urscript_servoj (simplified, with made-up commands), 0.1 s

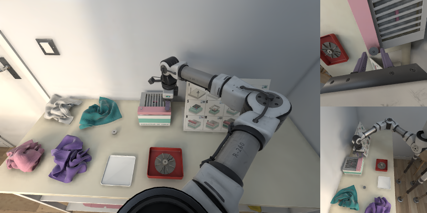R joints 49 98 -96 95 -82 83 138, 779 -17 156, 0 0 -100, 100 -4 0, 38. Torso joints 670. Base. Head 2 46. Camera 251 3 683, 70 3 -72, 4 -100 0
servoj([0.8528, 1.7089, -1.6760, 1.6531, -1.4370, 1.4548, 2.4004])
rq_move(166)
set_torso([0.670])
set_base([0.000, 0.000, 0.0000])
set_head([0.0371, 0.7981])

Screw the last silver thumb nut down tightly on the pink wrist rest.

servoj([0.8352, 1.7291, -1.6472, 1.6657, -1.4158, 1.4806, 2.2843])
set_head([0.0362, 0.7970])
